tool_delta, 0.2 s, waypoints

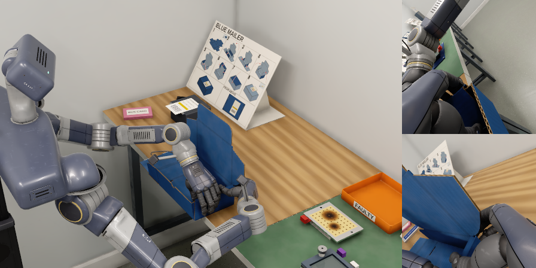R 80 1148 1520, -66 34 67, 71 0 70, 37, tips 26 21 124, 21 74 125, 4 74 125, -13 70 122, -27 71 109. L -2 1188 1469, 16 98 -8, -48 15 86, 39, tips 15 -19 123, 21 -72 125, 4 -74 125, -13 -70 122, -27 -72 109. Base. Camera 1221, 0 53 85, 100 0 0

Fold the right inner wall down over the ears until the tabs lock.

R494500503501500500499t489499500i499498500m500499500r500499500l500500500 L500496507501500500486t501496501i500500500m500500500r500499500l500499501 B500500500
